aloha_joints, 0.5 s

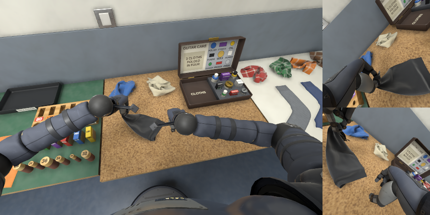R joints 38 39 -74 122 11 -85 77, 431 -103 94, 0 0 -100, 100 0 0, 23, tips 15 20 124, 15 74 125, 6 44 75, -10 40 67, -22 39 60. L joints 46 39 -68 113 27 -72 56, 508 104 129, 0 0 -100, -97 24 0, 0, tips 16 -40 123, 17 -53 125, 7 -45 63, -10 -43 56, -22 -42 51. Torso joints 811. Base. Head -8 55. Camera 122 -10 691, 57 -8 -82, -14 -99 0
[0.801, 0.685, -1.189, 1.969, 0.465, -1.258, 0.970, 0.00, 0.016, -0.040, 0.123, 0.017, -0.053, 0.125, 0.007, -0.045, 0.063, -0.010, -0.043, 0.056, -0.022, -0.042, 0.051, 0.657, 0.675, -1.293, 2.135, 0.187, -1.483, 1.338, 0.24, 0.015, 0.020, 0.124, 0.015, 0.074, 0.125, 0.006, 0.044, 0.075, -0.010, 0.040, 0.067, -0.022, 0.039, 0.060, 0.811, 0.000, 0.000, 0.000, -0.140, 0.958]

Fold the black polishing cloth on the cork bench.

[0.775, 0.729, -1.184, 1.963, 0.458, -1.210, 0.967, 0.00, 0.019, -0.070, 0.108, 0.022, -0.025, 0.108, 0.007, -0.045, 0.063, -0.010, -0.043, 0.055, -0.021, -0.042, 0.051, 0.633, 0.525, -1.336, 2.037, 0.102, -1.549, 1.404, 0.24, 0.015, 0.020, 0.124, 0.015, 0.074, 0.125, 0.006, 0.044, 0.075, -0.010, 0.040, 0.066, -0.021, 0.039, 0.060, 0.810, 0.000, 0.000, 0.000, -0.143, 0.957]
